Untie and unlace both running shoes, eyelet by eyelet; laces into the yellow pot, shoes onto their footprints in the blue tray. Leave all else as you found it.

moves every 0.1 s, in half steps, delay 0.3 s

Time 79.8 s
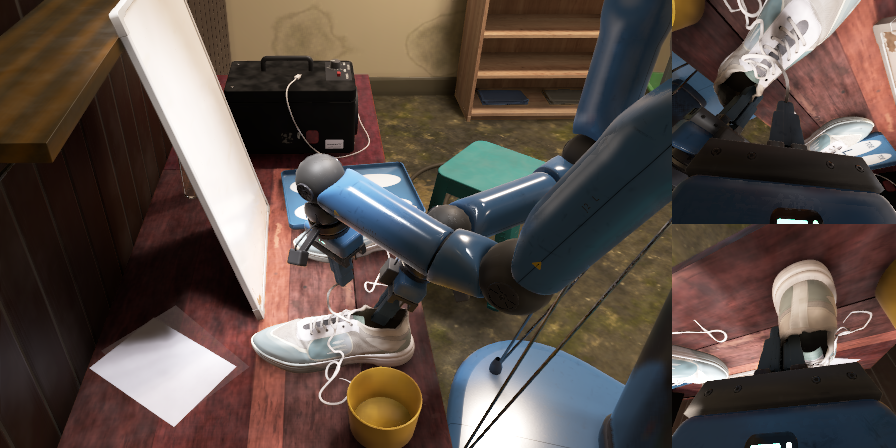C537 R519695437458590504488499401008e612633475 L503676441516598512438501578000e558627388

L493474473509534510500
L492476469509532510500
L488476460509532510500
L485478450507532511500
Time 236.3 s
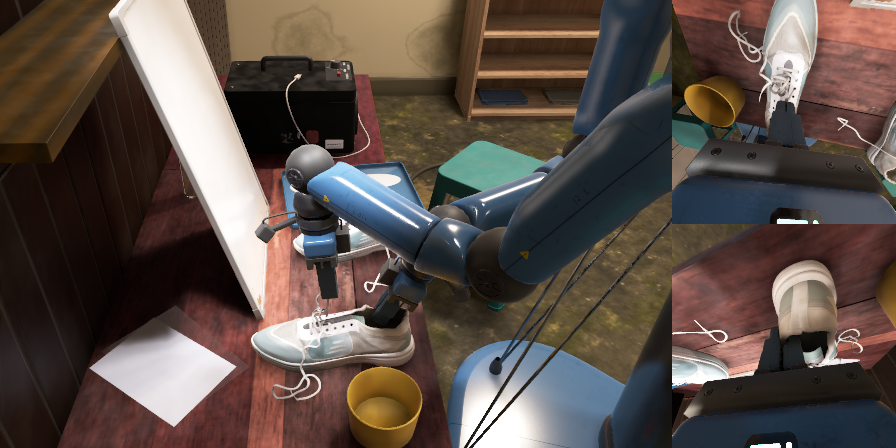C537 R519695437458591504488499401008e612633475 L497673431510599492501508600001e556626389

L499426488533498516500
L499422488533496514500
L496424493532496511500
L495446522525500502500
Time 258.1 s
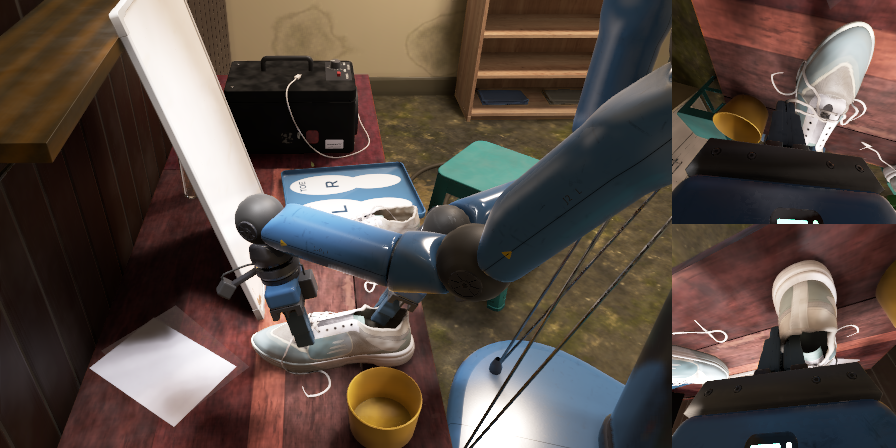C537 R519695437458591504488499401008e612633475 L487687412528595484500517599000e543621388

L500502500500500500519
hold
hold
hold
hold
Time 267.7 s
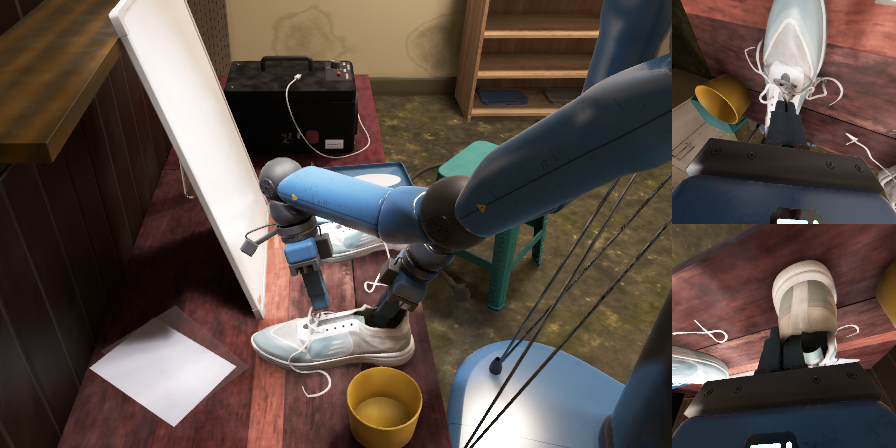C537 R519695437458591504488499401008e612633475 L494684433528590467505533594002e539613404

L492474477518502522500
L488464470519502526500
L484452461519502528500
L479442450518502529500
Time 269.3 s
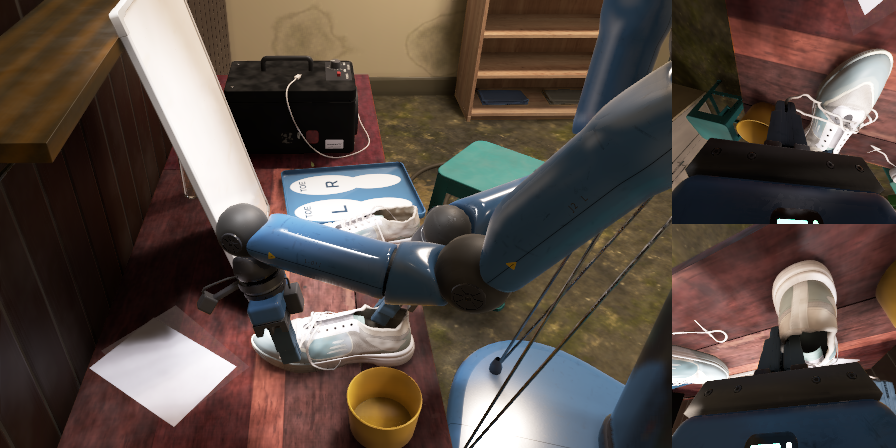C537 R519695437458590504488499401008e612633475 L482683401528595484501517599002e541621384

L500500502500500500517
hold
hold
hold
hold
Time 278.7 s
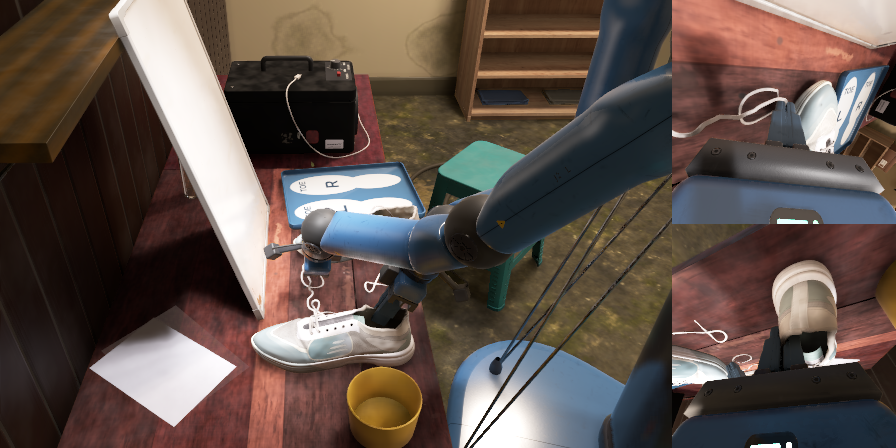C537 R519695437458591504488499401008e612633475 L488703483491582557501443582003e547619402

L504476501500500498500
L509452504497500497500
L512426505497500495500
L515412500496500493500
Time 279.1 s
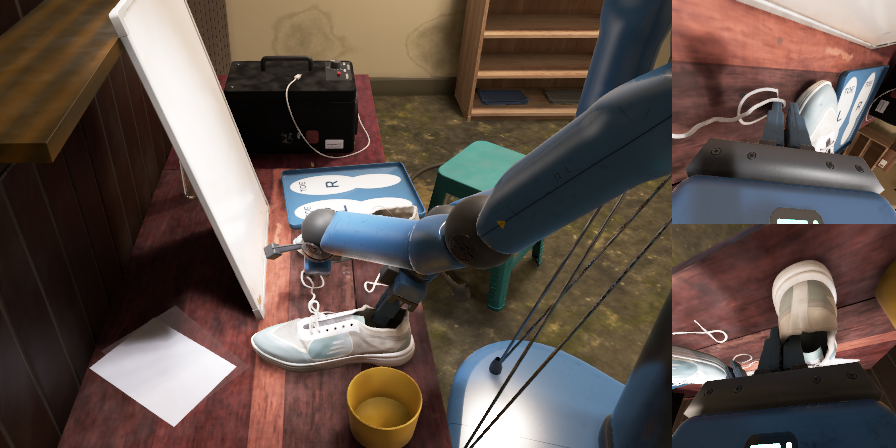C537 R519695437458591504488499401008e612633475 L488702483491582557501443582009e548620401

L518424475495500489500
L519448444492502485500
L516476416492502484500
L516496399491502482500
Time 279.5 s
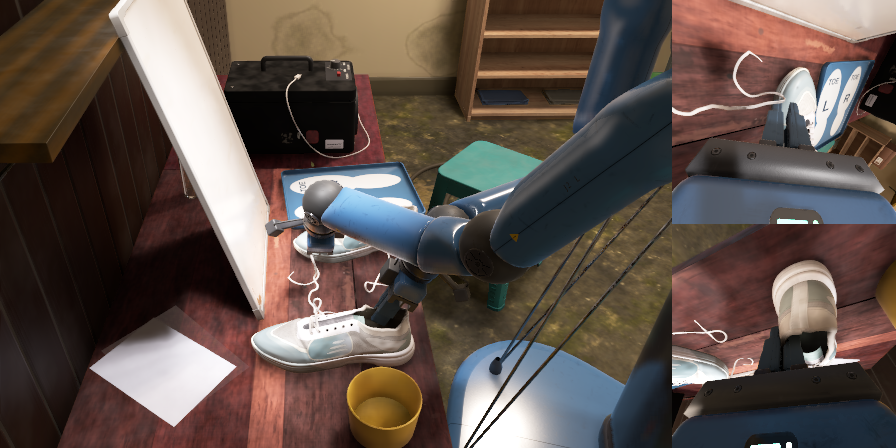C537 R519695437458591504488499401008e612633475 L492683481495584554497446584009e554623396

L516506393491502482500
L516506393489502482500
L516506393489502482500
L516506393491502482500
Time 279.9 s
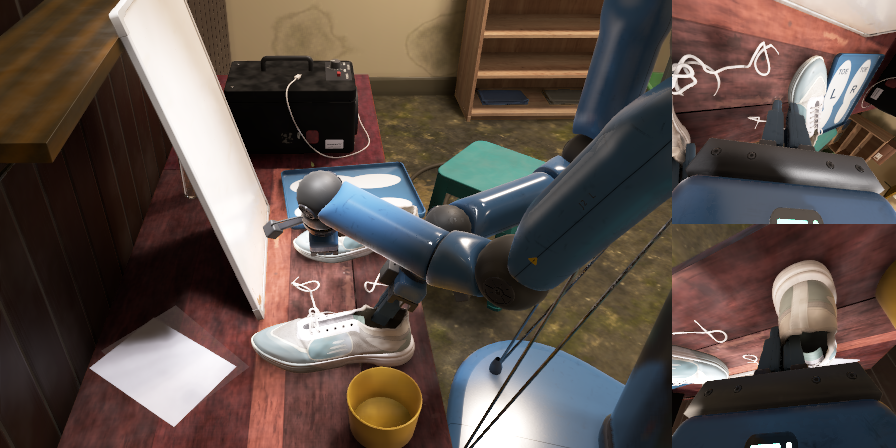C537 R519695437458591504488499401008e612633475 L495680463505587549493451587009e558627387

L516506393491502482500
L513508398489502482500
L509528428493500487500
L500548461496500493500
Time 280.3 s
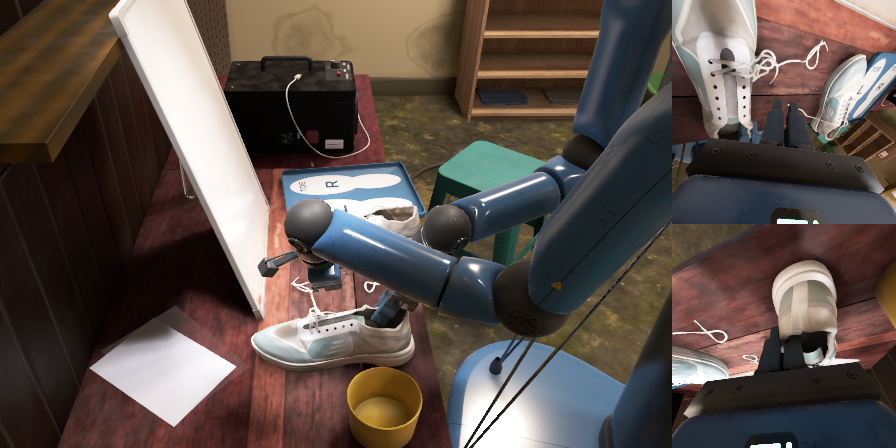C537 R519695437458591504488499401008e612633475 L499681436519589542487460591009e561630379

L487542483
L474522494
L468512498
L470508497
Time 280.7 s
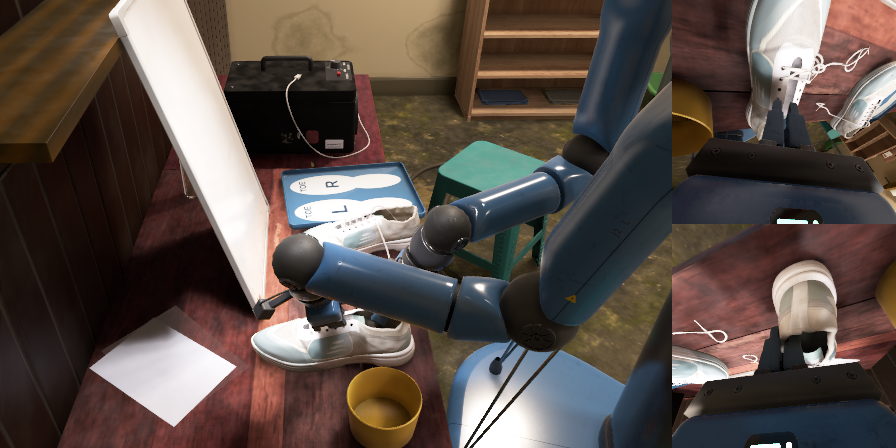C537 R519695437458591504488499401008e612633475 L500688426525589539485464592009e560630377

L481506499
L494508500
hold
hold
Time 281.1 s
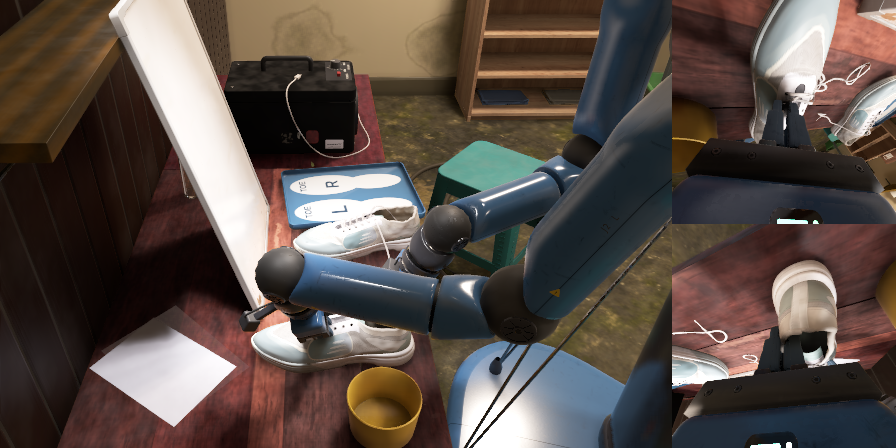C537 R519695437458590504488499401008e612633475 L494691425525589539485464592009e554628378

L500506500498500500491
hold
hold
L500506500500500500500
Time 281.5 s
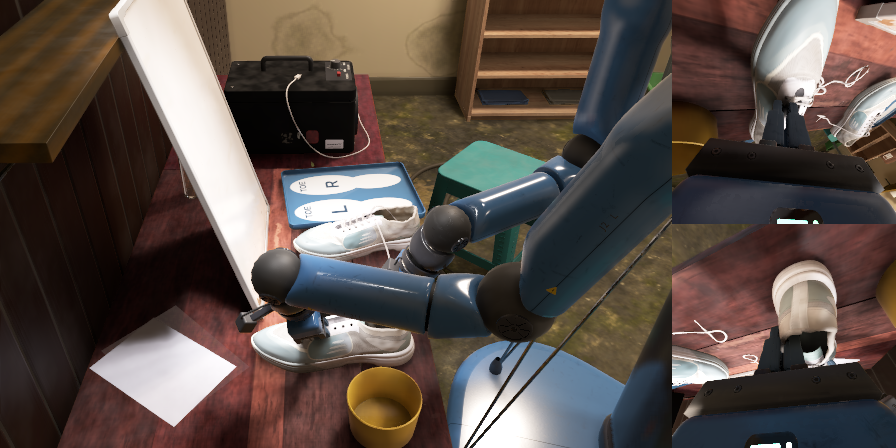C537 R519695437458590504488499401008e612633475 L494691425525589539485464592009e554628379

hold
hold
L499502504
L498490515
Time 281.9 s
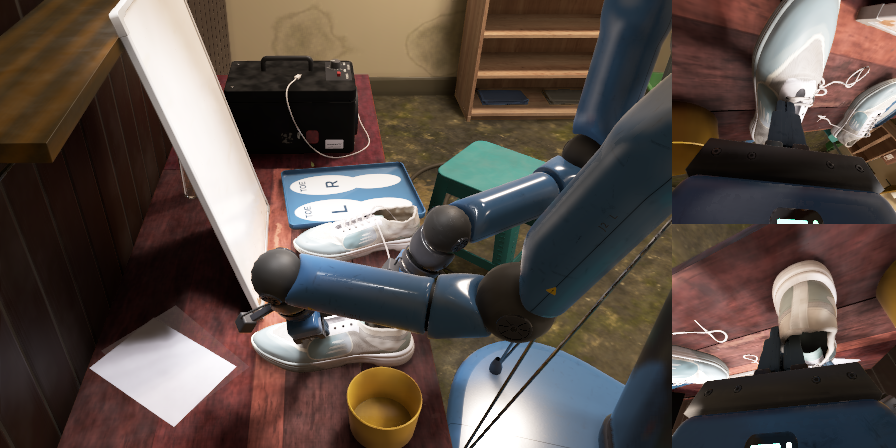C537 R519695437458591504488499401008e612633475 L493691425525589539485464592001e554628378

L494480526
L490480535
L490488535
L493496522
L498500507
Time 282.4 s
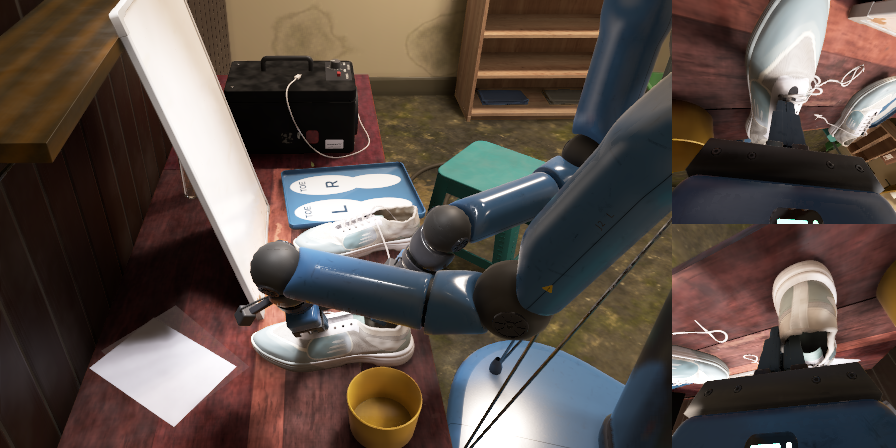C537 R519695437458591504488499401008e612633475 L492688429525589538485464592000e552627381

hold
hold
hold
hold
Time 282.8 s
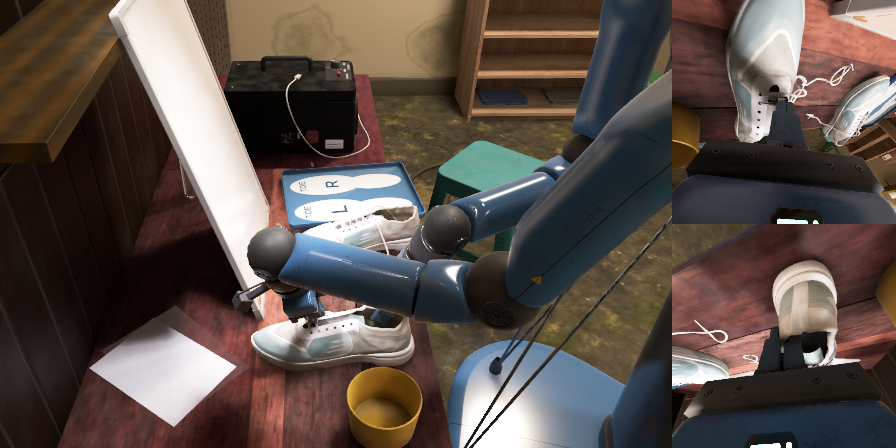C537 R519695437458591504488499401008e612633475 L491687433525589539485464592000e551626382

L500500500500500500510
hold
hold
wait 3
L500498500
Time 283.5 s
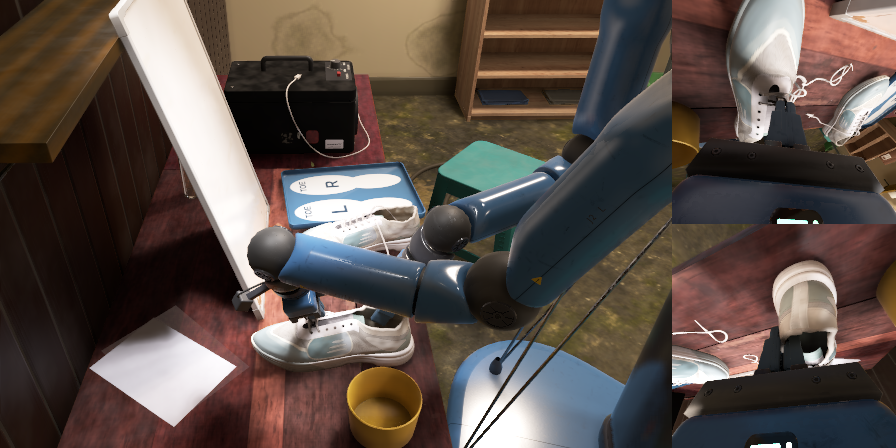C537 R519695437458591504488499401008e612633475 L491687433525589539485464592010e551626382

L504482499
L514468497
L533480477
L549502457
L538524464
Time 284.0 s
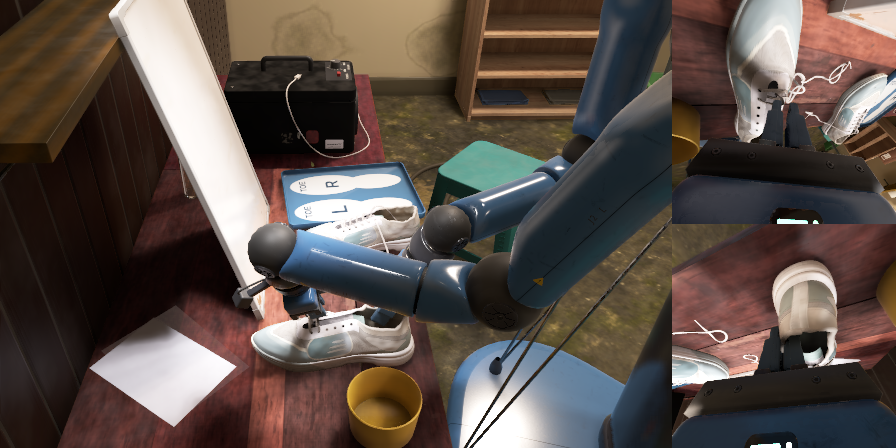C537 R519695437458591504488499401008e612633475 L494683432524589539485464592010e553627381

L514538482
L490532494
L475516498
L468508498
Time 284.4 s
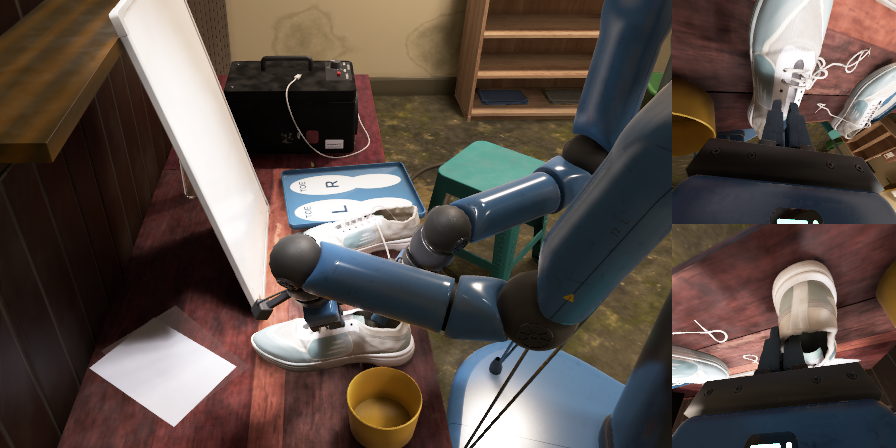C537 R519695437458590504488499401008e612633475 L500688425525589539485464592010e561630377

L472508497
L483506498
L494504501
L498504500
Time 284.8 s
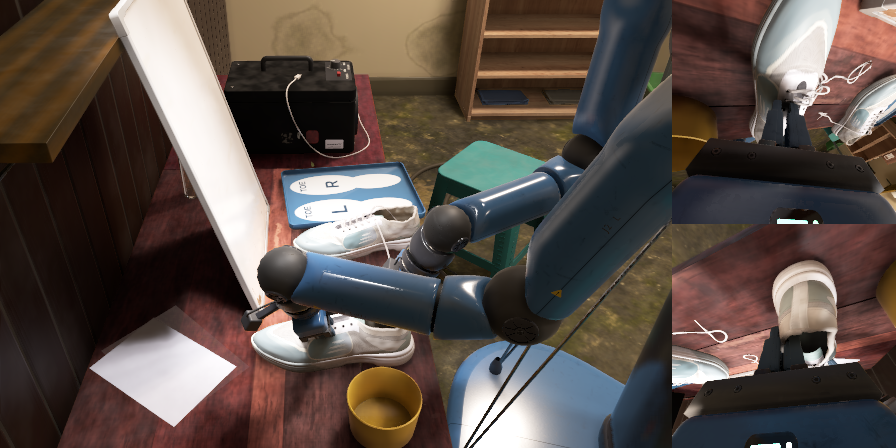C537 R519695437458590504488499401008e612633475 L494691425525589539485464592010e555628378

hold
hold
L498504500500500500490
hold
hold
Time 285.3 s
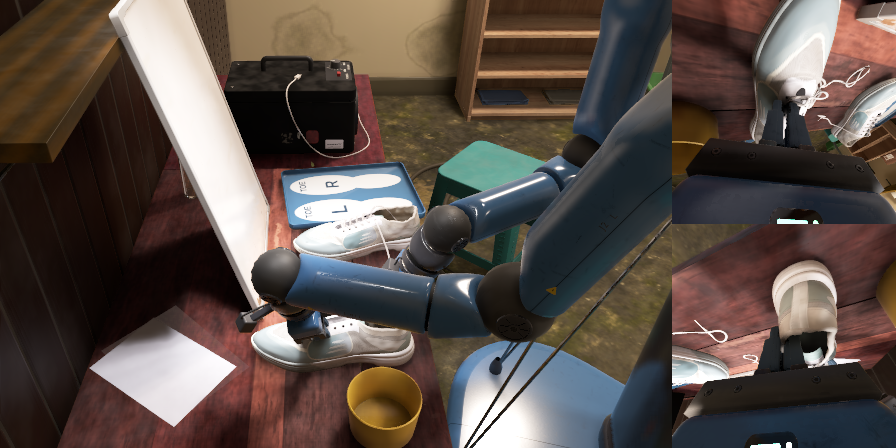C537 R519695437458590504488499401008e612633475 L494691425525589539485464592010e554628379

L500502502
L501500504
L497492511
L489480523
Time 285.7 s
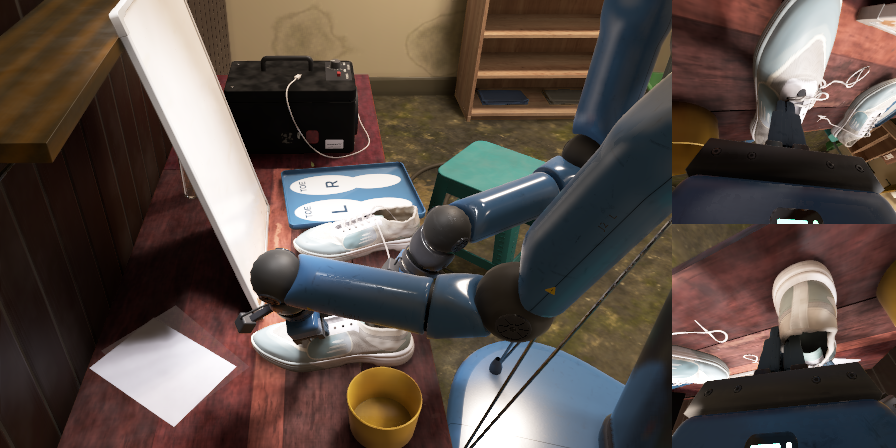C537 R519695437458591504488499401008e612633475 L493691425525589539485464592000e554628379

L475480539
L462488553
L463494549
L473496534
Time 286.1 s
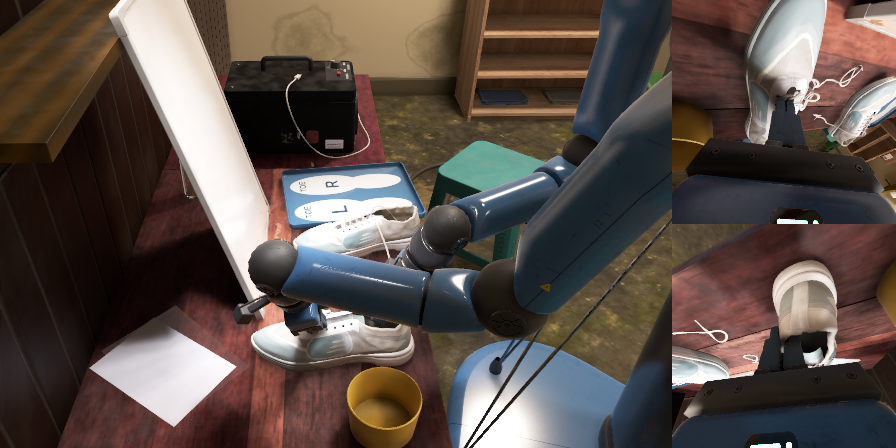C537 R519695437458591504488499401008e612633475 L490688431525589538485464592000e551626381

L486498518
L496500507
hold
hold
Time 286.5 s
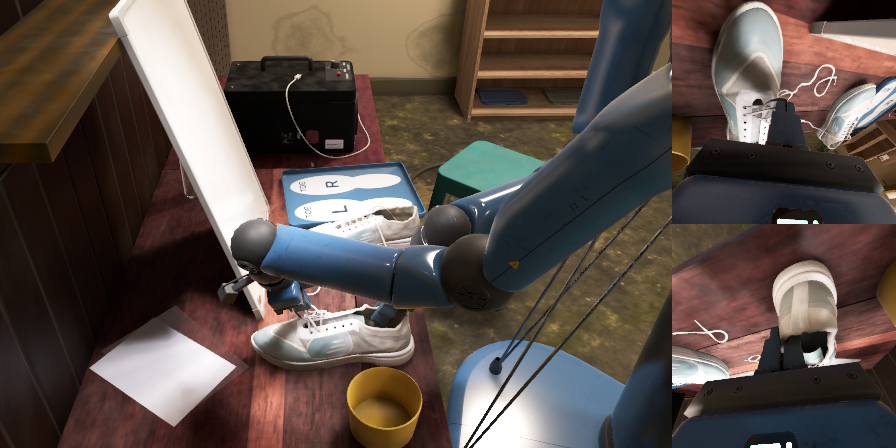C537 R519695437458591504488499401008e612633475 L485687438525589538485464592000e543622386

hold
L500500498500500500519
hold
hold
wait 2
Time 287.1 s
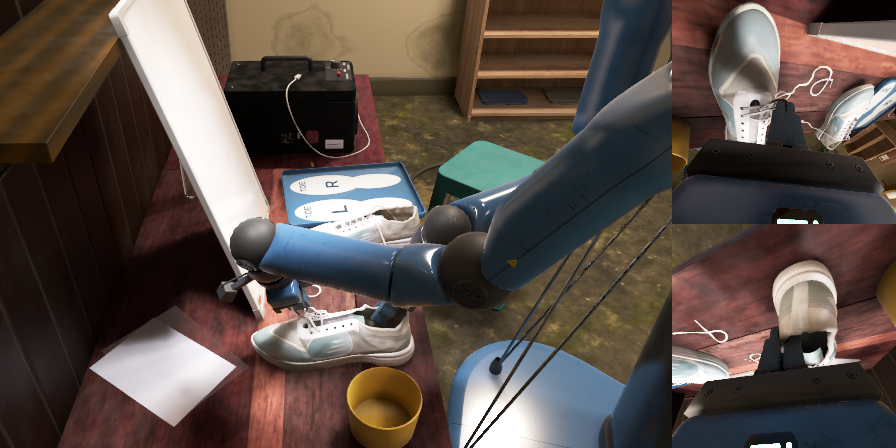C537 R519695437458591504488499401008e612633475 L485687438525589539485464592004e543622386

hold
L500490502
L501470504
L513464493
L533472475
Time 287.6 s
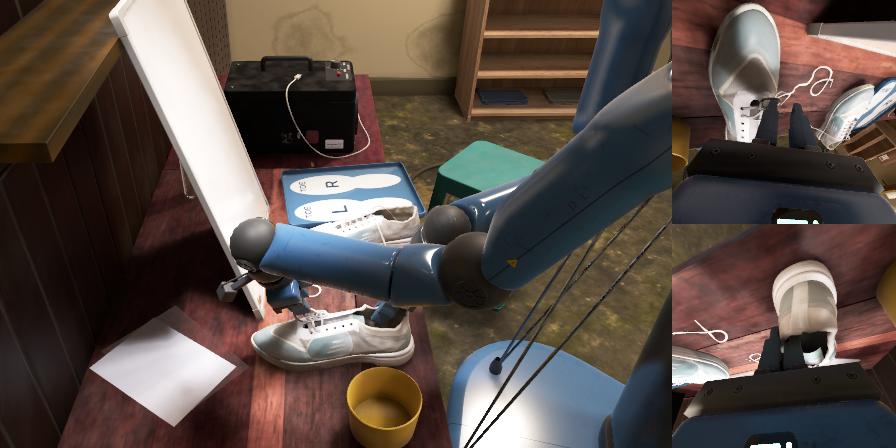C537 R519695437458590504488499401008e612633475 L485687438525589539485464592019e543622386

L550488461
L560504452
L555512455
L541510467
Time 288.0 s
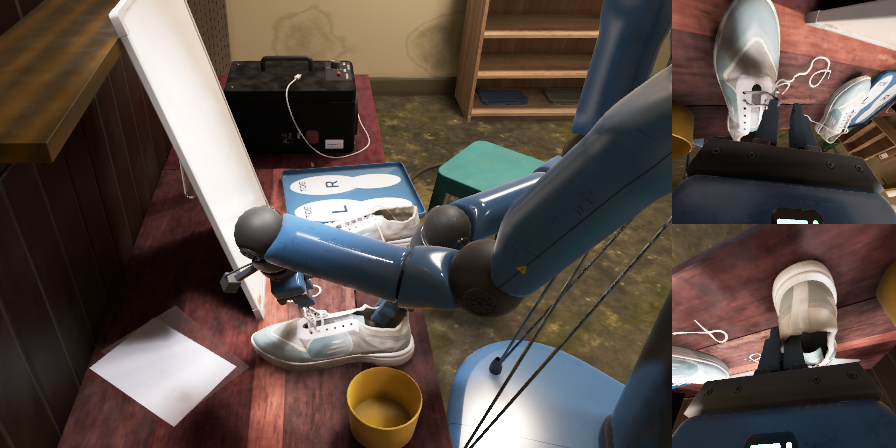C537 R519695437458591504488499401008e612633475 L490681435525589538485464592019e551626382

L524506480500500500500
L510504491
hold
hold
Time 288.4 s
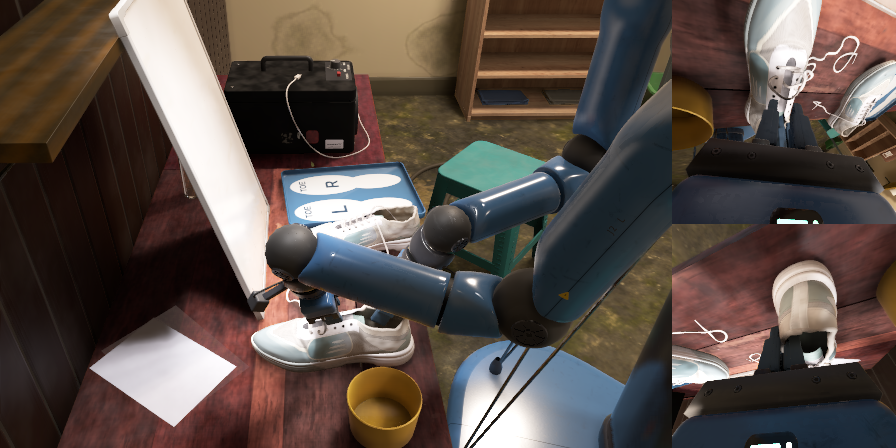C537 R519695437458590504488499401008e612633475 L500682426525589539485464592019e562630377

L498522500500500500491
L496540501
L485534500
L473520499
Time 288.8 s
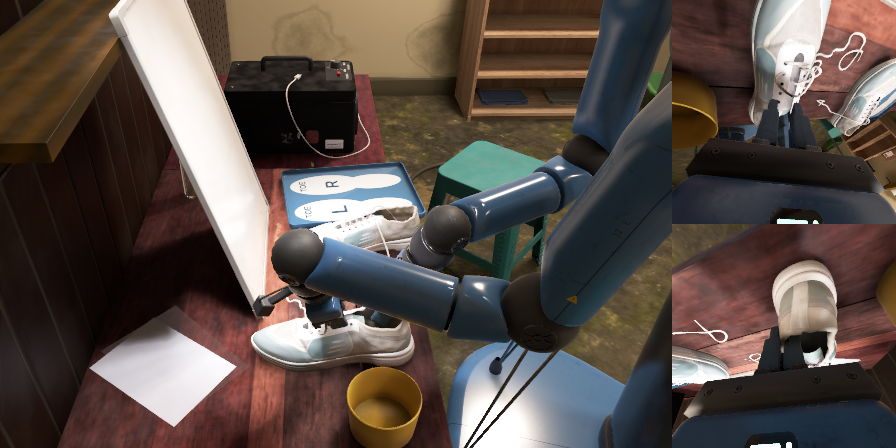C537 R519695437458590504488499401008e612633475 L501685425524589539485464592019e562630377

L468512498
L470508497
L481506499
L494506501500500500497
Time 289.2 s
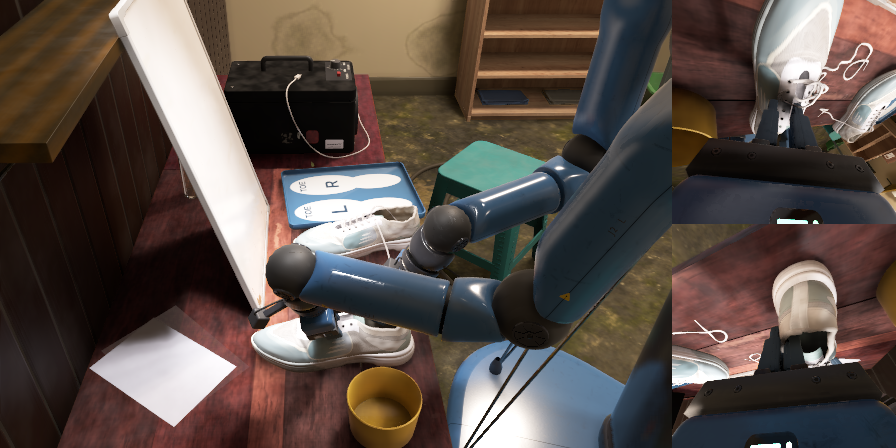C537 R519695437458590504488499401008e612633475 L497690425525589539485464592019e557628378

L499504502500500500495
L500502502500500500504
hold
hold
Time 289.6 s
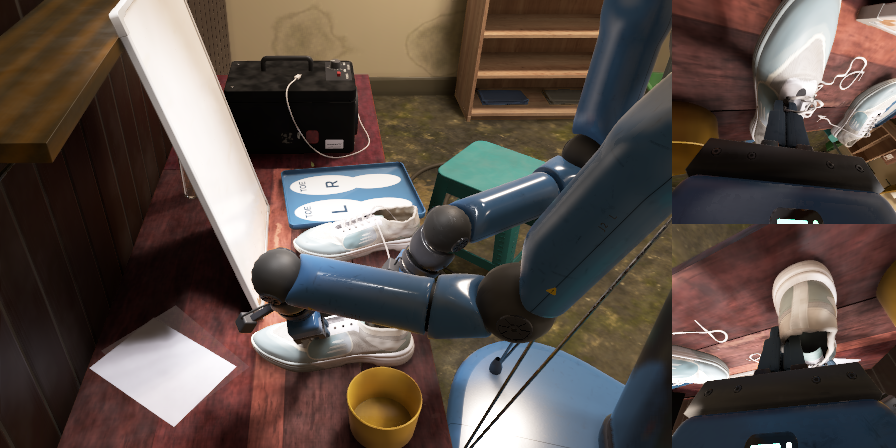C537 R519695437458590505487499401008e612633475 L493691425525589539485464592003e554628379

hold
hold
hold
hold
L500504500500500500495
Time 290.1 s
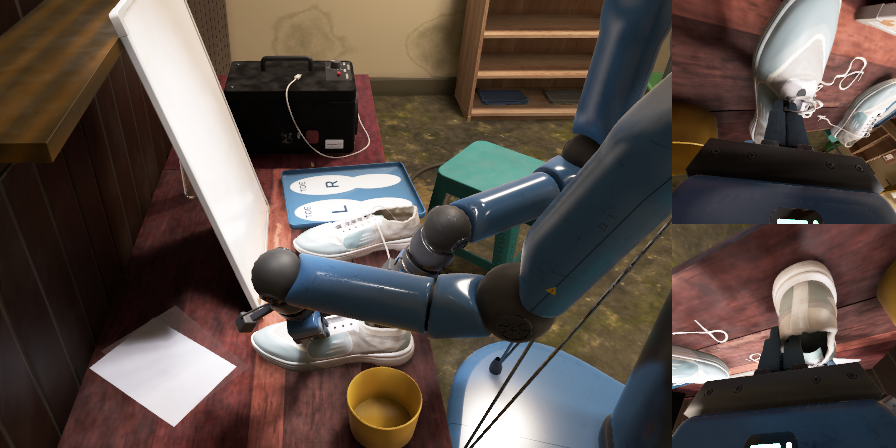C537 R519695437458590504488499401008e612633475 L493691425525589539485464592009e554628379

L500504500500500500495
L500504500500500500495
hold
hold
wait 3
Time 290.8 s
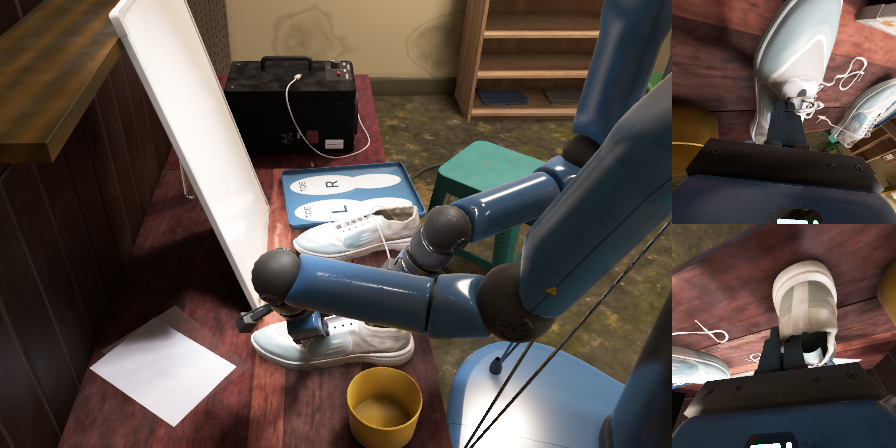C537 R519695437458590505487499401008e612633475 L493691425525589539485464592002e554628378

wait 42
L500494502
L501482506
L504472507
L503470505
L501478504
hold
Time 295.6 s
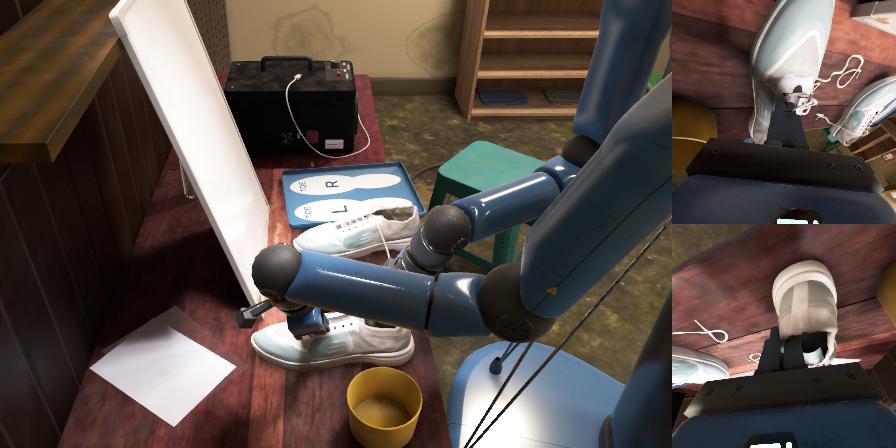C537 R519695437458590504488499401008e612633475 L494688426524589539485464592002e555628379

hold
hold
L490502511
L481506523
L476508535
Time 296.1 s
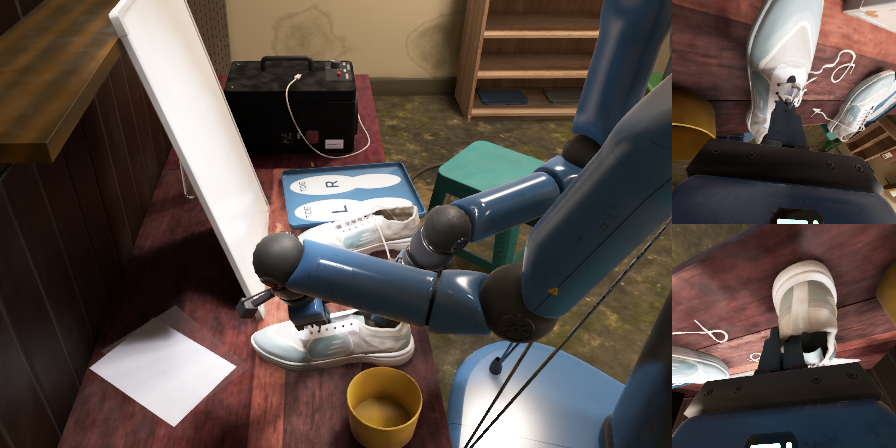C537 R519695437458590504488499401008e612633475 L494685426525589539485464592002e555628379

L474508537
L475506533
L482506525
L491502513
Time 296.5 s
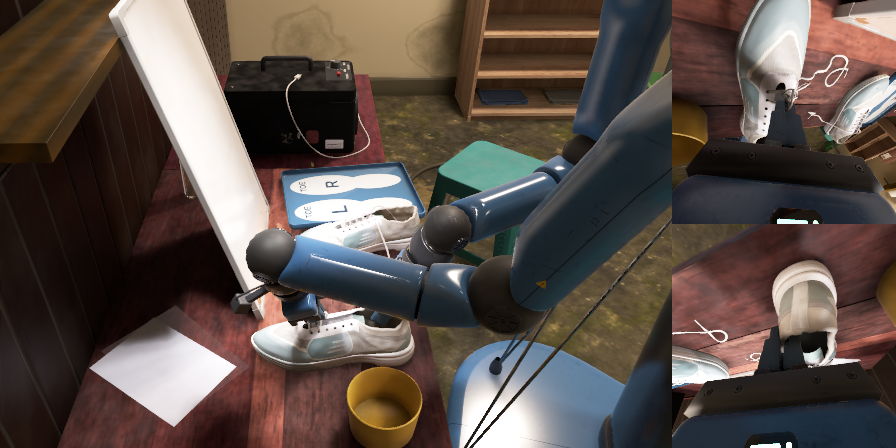C537 R519695437458590504488499401008e612633475 L489687433525589539485464592002e549625382

hold
hold
hold
hold
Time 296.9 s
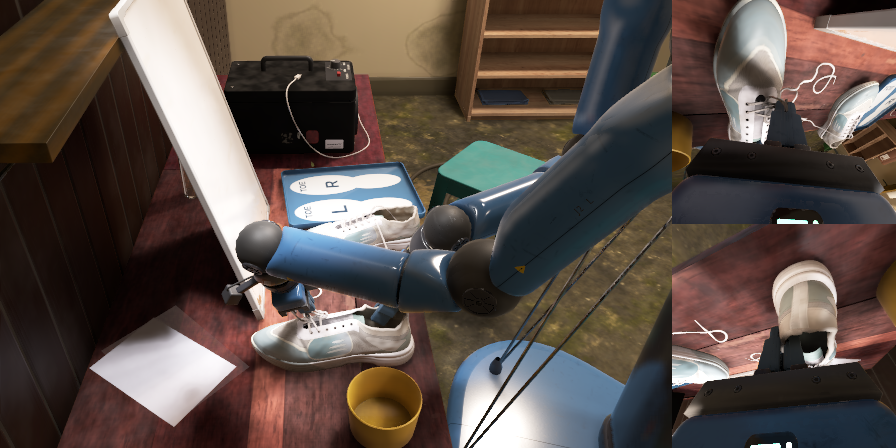C537 R519695437458590504488499401008e612633475 L487687436525589539485464592002e546623385

hold
L500500500500500500520
hold
hold
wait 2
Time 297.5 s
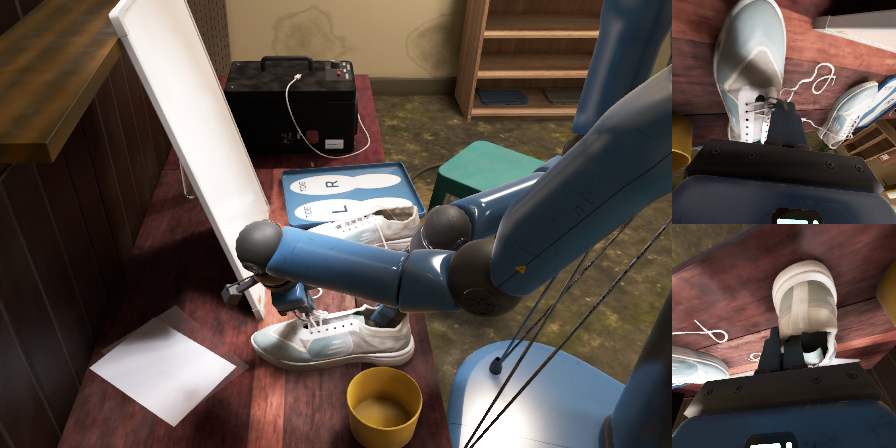C537 R519695437458590504488499401008e612633475 L487687436525589539485464592002e546623384

hold
L504484501
L510470498
L525470485
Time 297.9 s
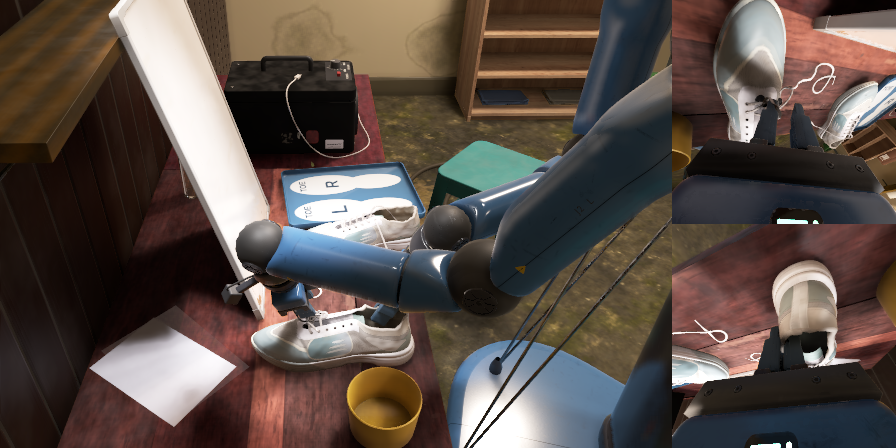C537 R519695437458590504488499401008e612633475 L487687436525589539485464592022e546623384

L538478472
L546492464
L547506459
L539510465
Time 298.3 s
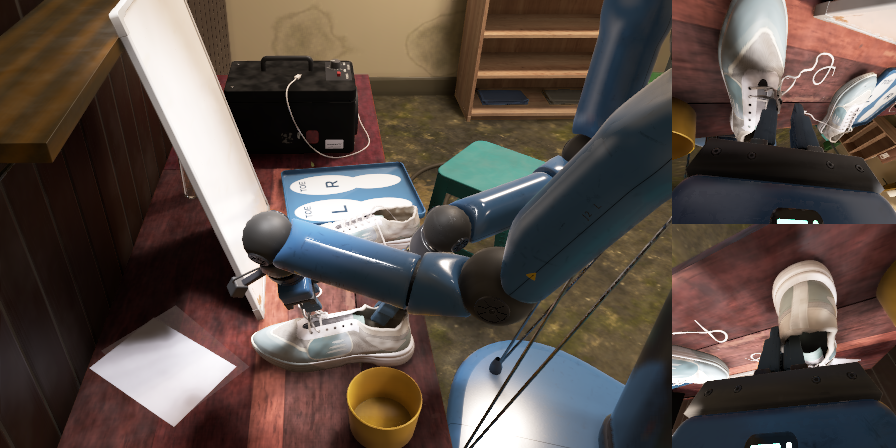C537 R519695437458590504488499401008e612633475 L492681433524589539485464592022e552626382

L525506477
L514504488
hold
hold
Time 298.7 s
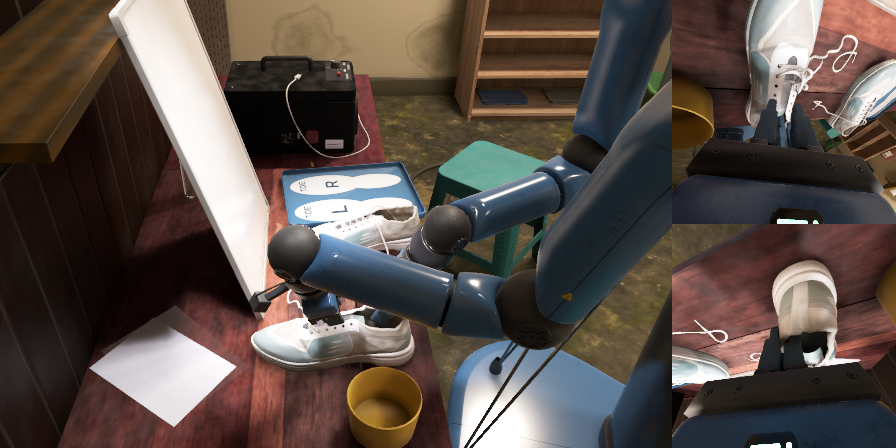C537 R519695437458590504488499401008e612633475 L500682426524589539485464592022e562630377

hold
L498522500500500500488
L494540500
L484534500
L473520499
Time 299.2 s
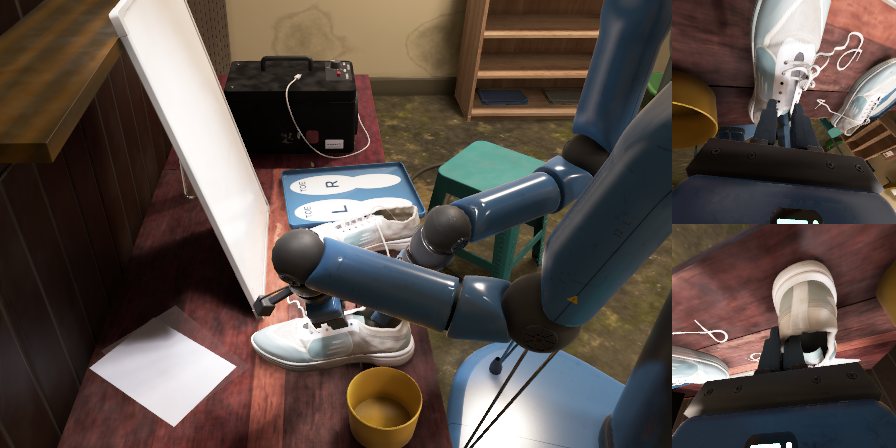C537 R519695437458590504488499401008e612633475 L501683425524589539485464592022e562630377

L468512498
L471510499
L481506499
L494504500
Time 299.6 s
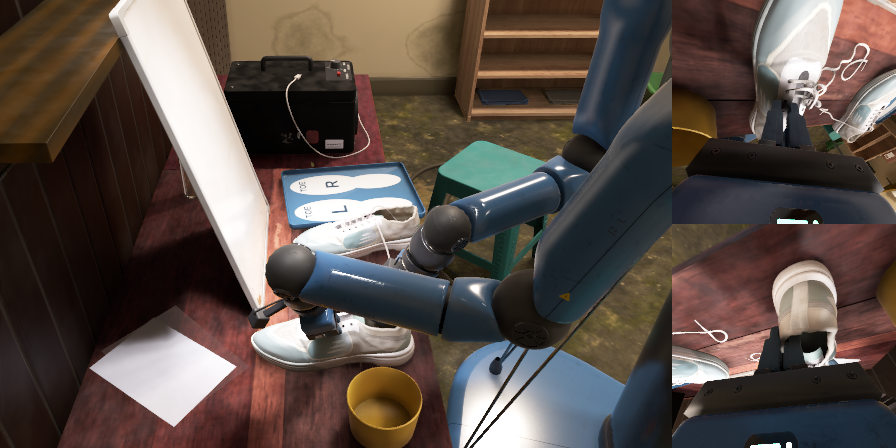C537 R519695437458590504488499401008e612633475 L497690425525589539485464592010e557628378

L500504500
hold
hold
L500504500500500500490
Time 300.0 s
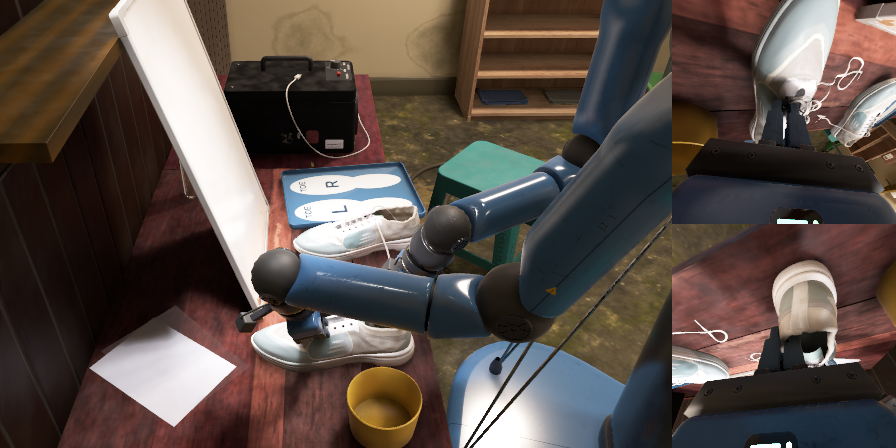C537 R519695437458590504488499401008e612633475 L493691425524589539485464592010e554628378

hold
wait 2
L500502502
hold
L500490508
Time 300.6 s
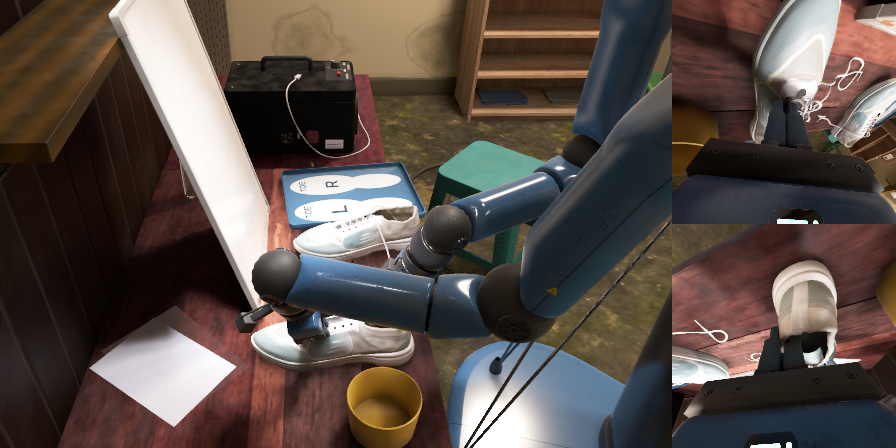C537 R519695437458591504487499401008e612633475 L493691425524589539485464592001e555628378

L496470517
L487448530
L479430547499500502500
L475420556499500504500
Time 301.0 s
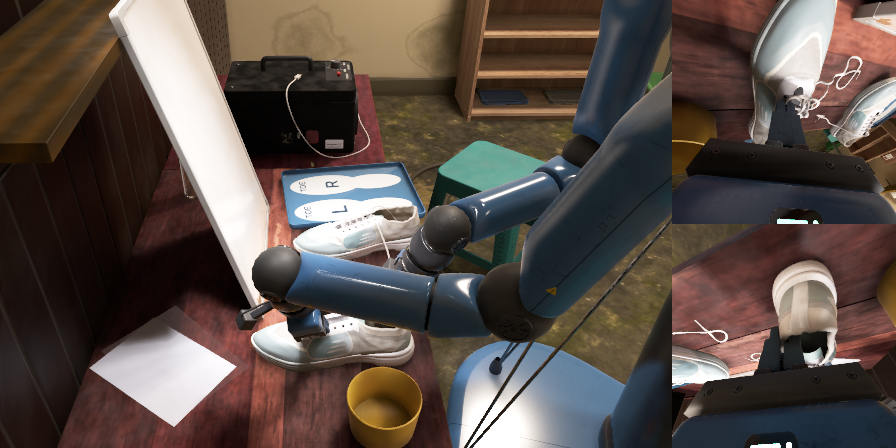C537 R519695437458590504488499401008e612633475 L493688427524589539485464592001e554628379

L473418558501500504500
L477442564503500505500
L487490569506500509500
L500536566509498512500
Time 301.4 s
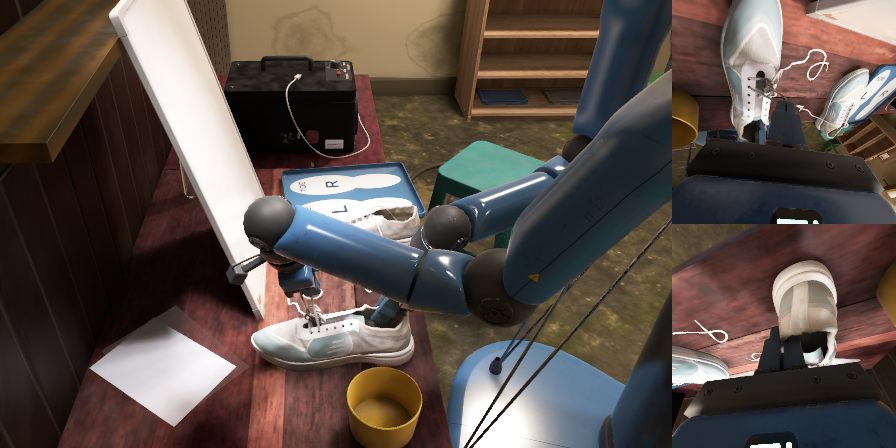C537 R519695437458590504488499401008e612633475 L488671438522590538486464592001e548624384

L508566556511496512500
L511572543511498510500
L510560531508498508500
L506538517504498507500
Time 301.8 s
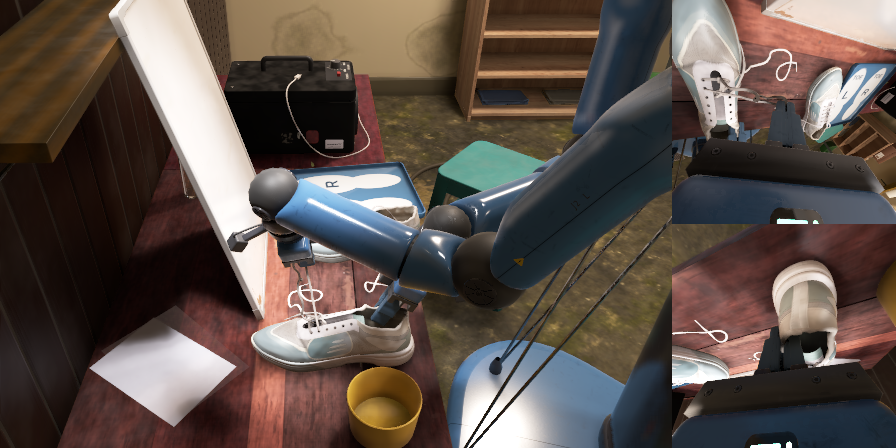C537 R519695437458590504488499401008e612633475 L487679454514588545488457589001e549624388

L504516507
hold
L500500498502500500500
hold
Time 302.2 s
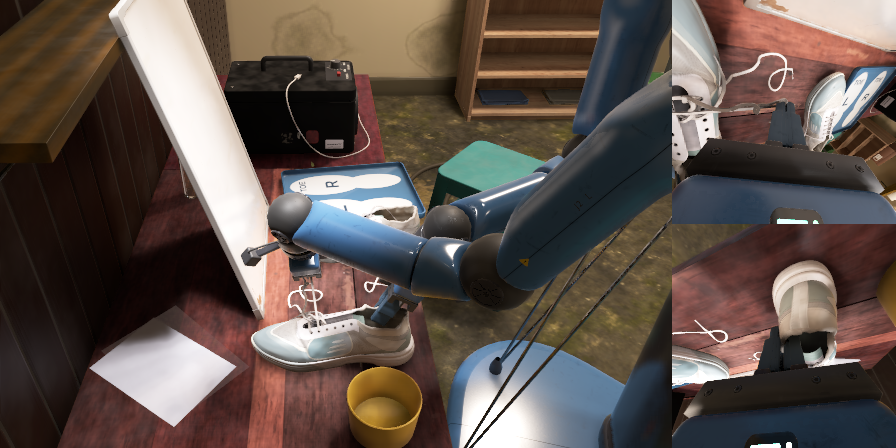C537 R519695437458590504488499401008e612633475 L489685457510588547489454588000e551625389

hold
L500500500500500500518
hold
hold
